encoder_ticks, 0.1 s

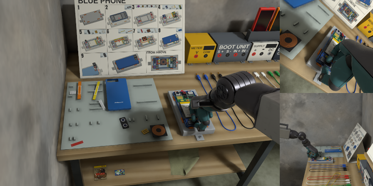R joints 54 75 72 -4 -47 14, 417 -494 26, -3 16 -99, 42 -89 -15, 0, tips 18 34 104, 19 59 102, 7 36 87, -9 31 78, -18 32 70. Torso joints 681. Base. Camera 487 56 588, 15 -74 -65, -97 -25 6
2663,2904,72,1998,1509,2204,0,18,34,104,19,59,102,7,36,87,-9,31,78,-18,32,70,681,0,0,2048

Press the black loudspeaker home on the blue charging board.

2662,2900,73,1998,1510,2204,4,18,33,104,17,68,109,7,36,86,-9,31,77,-18,32,71,680,0,0,2048
